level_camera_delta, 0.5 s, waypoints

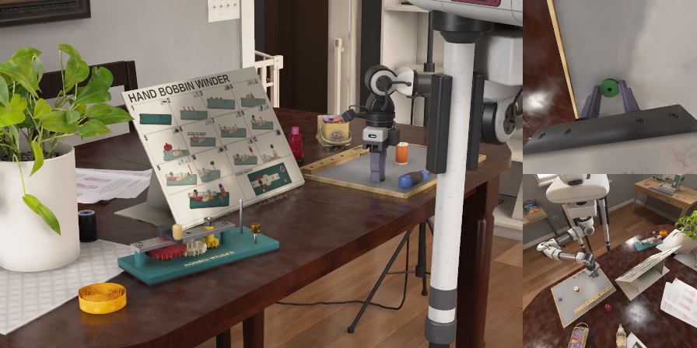R 268 564 1963, 0 100 0, 41 0 91, 33. Base. Camera 583, 0 27 96, 100 1 0

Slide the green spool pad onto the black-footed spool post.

R479445475500501500467 B500500500
